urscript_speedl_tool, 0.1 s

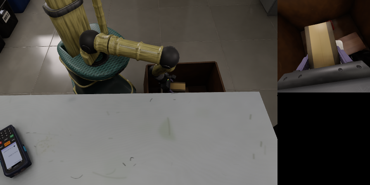R 174 1101 727, 58 82 -6, -11 1 -99, 75. Camera 1395, -5 84 54, 100 6 0

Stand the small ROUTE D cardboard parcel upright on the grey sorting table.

speedl(in_tool([0.173, 0.012, -0.171, -0.23, -0.06, 0.30]), a=5)
rq_move(104)
